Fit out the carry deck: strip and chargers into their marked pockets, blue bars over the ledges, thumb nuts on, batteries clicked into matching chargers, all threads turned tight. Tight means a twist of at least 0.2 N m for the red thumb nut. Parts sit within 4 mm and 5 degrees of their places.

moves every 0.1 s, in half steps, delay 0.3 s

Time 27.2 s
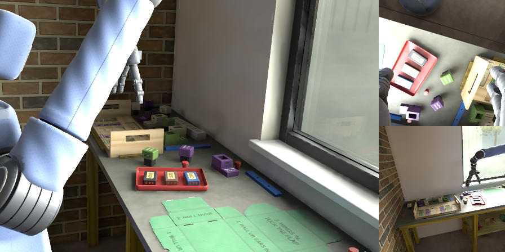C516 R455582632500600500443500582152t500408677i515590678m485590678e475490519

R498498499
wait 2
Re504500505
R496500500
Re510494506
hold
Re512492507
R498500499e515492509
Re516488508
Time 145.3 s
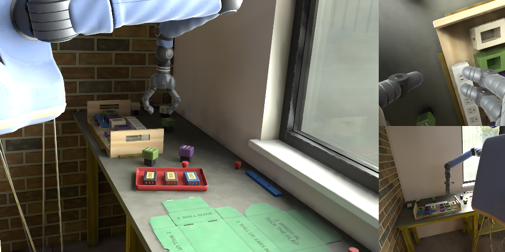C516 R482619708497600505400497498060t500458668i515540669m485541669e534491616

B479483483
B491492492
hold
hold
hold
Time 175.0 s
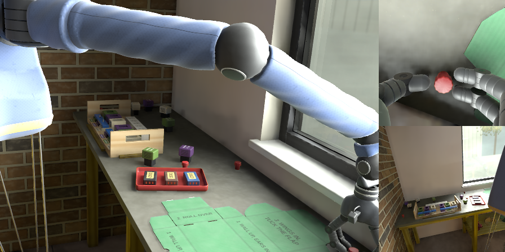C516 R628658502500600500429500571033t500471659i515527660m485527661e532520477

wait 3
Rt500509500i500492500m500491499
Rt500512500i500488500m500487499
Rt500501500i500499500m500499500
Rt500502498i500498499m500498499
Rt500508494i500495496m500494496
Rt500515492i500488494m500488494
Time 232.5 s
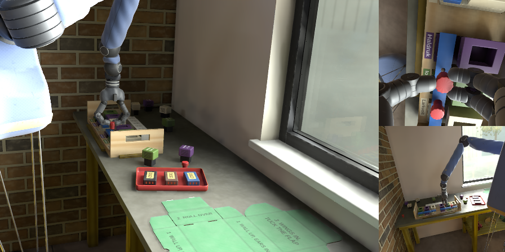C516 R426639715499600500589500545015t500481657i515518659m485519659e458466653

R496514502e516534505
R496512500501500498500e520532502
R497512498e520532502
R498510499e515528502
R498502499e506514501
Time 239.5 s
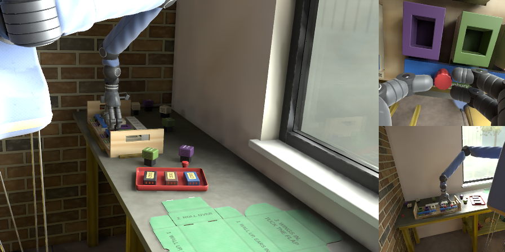C516 R425643716500600500555500416026t500475658i515523660m485524660e479490649

R498496499502398501500
R498496499500398500500
R497498498500396500500e446464516
R498498499500414500500
R498498499500454500500
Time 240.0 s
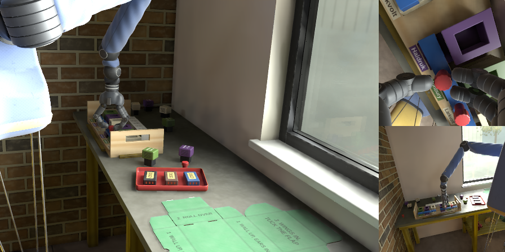C516 R425643716500600500600500500026t500475658i515523660m485524660e468477652

R498498499
hold
hold
hold
R498500499t500503500i500498500m500497500
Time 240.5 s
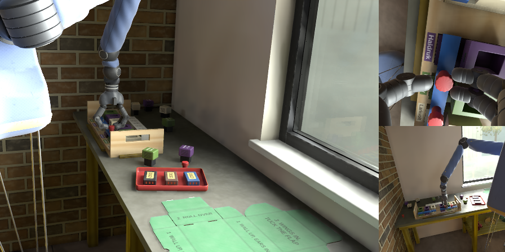C516 R425643716500600500587500549026t500475658i515523660m485524660e458470654

R498500499500504500500t500505500i500495500m500495500e517518499
R498500499500510500500t500505500m500495500e523522497
R498500499500520500500t500500501i500496500m500496500
R498498499500552500500t500503498i500498499m500498498
R497498501500584500500t500509495i500493496m500493496
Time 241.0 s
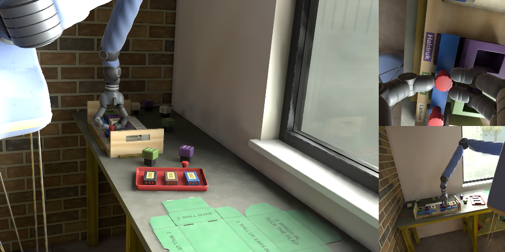C516 R425644716500600500589500546020t500478658i515520660m485521660e460471654

R497498501500600500500t500516490i500489493m500489493
R497496501500602500500t500513492i500490494m500490495
R497496501498602499500t500514493i500489495m500489495e538548491
R500496500498602499500t500512494i500490496m500489496
R498496499500602500500m500490496
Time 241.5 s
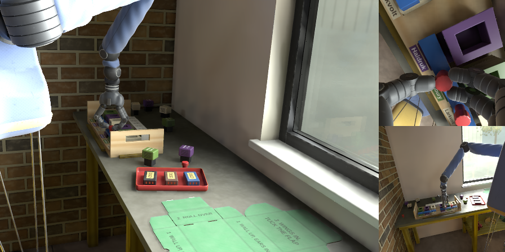C516 R425644716500600500600501491016t500480658i515518659m485518659e470480651

R498496499500604500500t500511494i500491496e536548487
R498496499500604500500t500510495i500492496m500492496
R498496499501602498500t500509495i500493496
R499496497501602498500t500508496i500494497m500494497
R499498497500602500500e523548488
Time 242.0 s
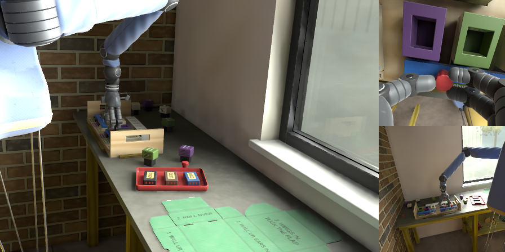C516 R425644716500600499538500407016t500480658i515518660m485518660e480492648

R498498496500600500500t500507497
R498496496500600500500m500495498
R498498496500598500500i500495497
R498498496498598499500e511544493
R495498497498598499500
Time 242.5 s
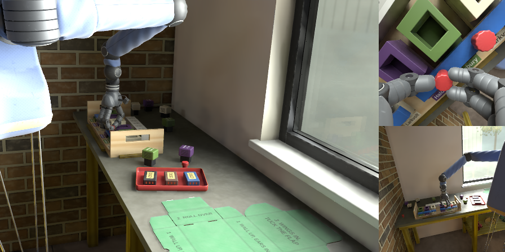C516 R425644716500600500444500417016t500479658i515518660m485518660e488505644

R495498497498598499500
R495498497500598500500e511542490
R495498497500598500500
R495496497498596499500
R494498499498596499500e500536496
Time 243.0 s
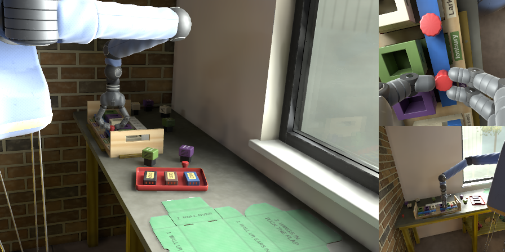C516 R426644716500600500400500497016t500480658i515518660m485518660e492518641

R494498499500598500500
R494498499500598500500
R494496499498594499500e501530494
R494496499498594499500
R495498501500594500500
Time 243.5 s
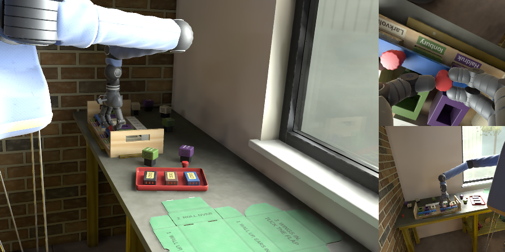C516 R426644715500600500438500579016t500480658i515519660m485518660e495528638

R495498501500590500500
R496496500500560500500
R497496501500524500500
hold
hold
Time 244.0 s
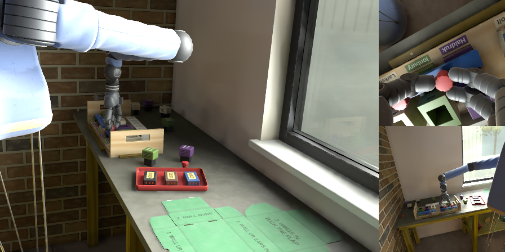C516 R425644715500600500519500598016t500480658i515519660m485518660e495537637

R497494501500498500500t500504498i500496498m500497499e500480504
R497492501500496500500t500501500i500499500m500499500e497470510
R496492502500490500500t500499500i500501500m500501500e498470508
R497494501500480500500t500497500i500503500m500503500e499470506
R497494501500450500500t500497499i500504499m500504499
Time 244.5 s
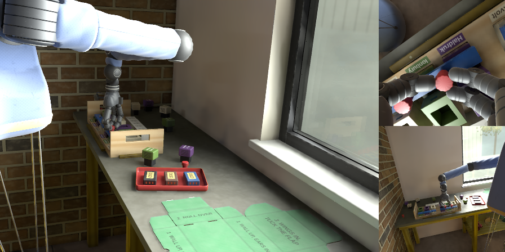C516 R425644715500600500524500597016t500480658i515519660m485518660e495537637

R497494501500420500500t500497499m500504499
R497498501502408501500e499468506
R499500502502406501500t500499500i500501500m500502500
R499496502500404500500
R500496500501404498500e489462510
